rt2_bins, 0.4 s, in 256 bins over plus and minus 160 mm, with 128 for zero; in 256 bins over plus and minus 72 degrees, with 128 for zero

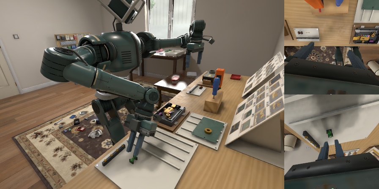R 422 -369 53, 1 -53 -85, 100 2 0, 21. L 401 237 246, -1 0 -100, -22 -98 0, 110. Base. Camera 699 -649 454, -57 71 -42, 79 61 -3

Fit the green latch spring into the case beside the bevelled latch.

0 128 129 112 128 128 129 206 128 128 128 128 128 128 0 128 128 128
